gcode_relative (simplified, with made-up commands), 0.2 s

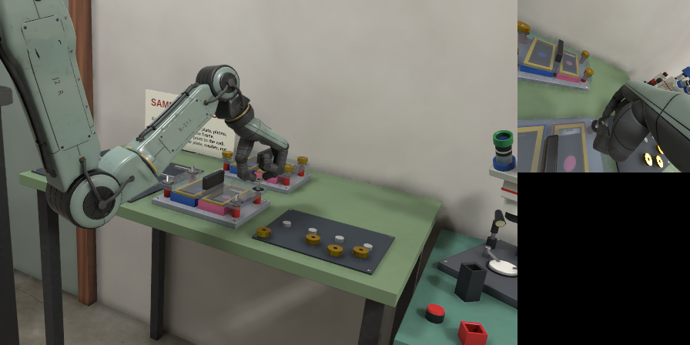R 533 -241 63, 1 -2 -100, 71 -71 2, 7, tips 22 36 129, 24 72 131, 8 53 81, -13 50 72. Camera -491 -542 431, 91 27 -31, 31 -95 8

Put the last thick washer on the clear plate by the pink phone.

G91 G1 X1.0 Y0.2 Z-2.2 A0.0 B0.0 C0.0 S3.6
